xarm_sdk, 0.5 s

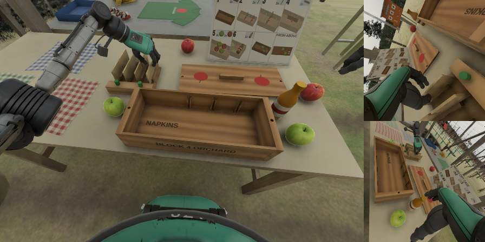R 378 -385 255, 1 0 -100, 75 66 1, 96, tips 15 -12 123, 21 106 124, 4 106 125, -13 107 122, -28 104 102. L 672 174 89, 37 -2 -93, 7 100 0, 20, tips 15 -29 124, 23 -65 125, 6 -65 125, -10 -40 66, -22 -39 59. Base. Head 3 49. Camera 135 4 451, 55 3 -83, 5 -100 -1
right.set_servo_cartesian([378.0, -385.5, 254.9, 179.5, 0.3, 131.3])
right.set_gripper_position(850)
right.move_thumb(14.9, -12.0, 123.1)
right.move_index(21.1, 105.6, 124.2)
right.move_middle(4.0, 106.3, 125.3)
right.move_ring(-12.5, 106.7, 121.6)
right.move_little(-28.1, 104.4, 102.2)
left.set_servo_cartesian([671.7, 174.1, 89.5, 179.9, 21.8, 176.2])
left.set_gripper_position(181)
left.move_thumb(15.0, -29.2, 124.3)
left.move_index(23.4, -64.6, 125.4)
left.move_middle(6.0, -64.6, 125.4)
left.move_ring(-9.7, -40.3, 66.3)
left.move_little(-21.6, -38.9, 59.4)
base.move(0.0, 0.0, 0.0)
head.move(2.9, 48.6)

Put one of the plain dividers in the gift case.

right.set_servo_cartesian([377.8, -385.3, 255.2, 179.6, 0.3, 131.3])
left.set_servo_cartesian([672.1, 173.8, 75.3, 179.9, 21.7, 176.2])
left.set_gripper_position(184)
left.move_thumb(15.1, -28.9, 124.3)
left.move_index(23.8, -64.9, 125.5)
left.move_middle(6.0, -64.8, 125.5)
left.move_ring(-9.7, -40.3, 66.5)
left.move_little(-21.4, -38.9, 59.5)
